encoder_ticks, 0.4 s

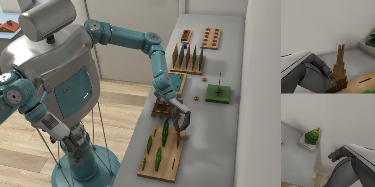R joints 104 63 -57 106 78 -98 38, 496 -334 391, 0 0 -100, 100 0 0, 96, tips 15 -12 123, 21 106 124, 4 106 125. L joints 66 46 -75 98 31 -42 103, 611 150 93, 22 -61 -76, -94 -35 0, 0, tips 15 -39 123, 21 -51 124, 4 -52 125. Torso joints 288. Base. Camera 1097 -653 1133, -49 57 -66, 80 59 -8
3231,2768,1401,3259,2940,930,2485,96,15,-12,123,21,106,124,4,106,125,2803,2572,1189,3165,2398,1568,3222,0,15,-39,123,21,-51,124,4,-52,125,288,0,0,2048

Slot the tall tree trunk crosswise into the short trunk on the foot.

3231,2768,1401,3260,2941,930,2485,96,15,-12,123,21,106,124,4,106,125,2870,2596,1184,3209,2462,1519,3213,0,16,-51,119,20,-45,121,5,-46,122,288,0,0,2048
